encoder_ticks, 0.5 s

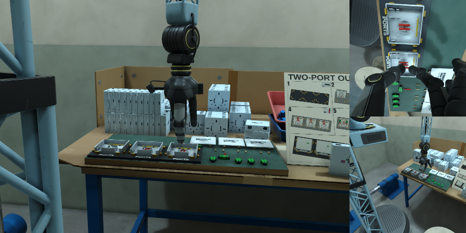R joints 0 69 0 114 14 -4 -35, 565 -4 87, 1 -2 -100, 93 36 1, 7, tips 0 -18 176, 30 113 166, 0 12 178, -30 114 166. Torso joints 798. Base. Camera -257 -421 339, 86 46 -21, 47 -88 1
2047,2834,2047,3344,2213,2004,1646,7,0,-18,176,30,113,166,0,12,178,-30,114,166,798,0,0,2048

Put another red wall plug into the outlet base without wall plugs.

1933,2835,2084,3392,2321,1952,1668,0,0,-15,175,30,113,166,0,9,177,-30,114,166,799,0,0,2048
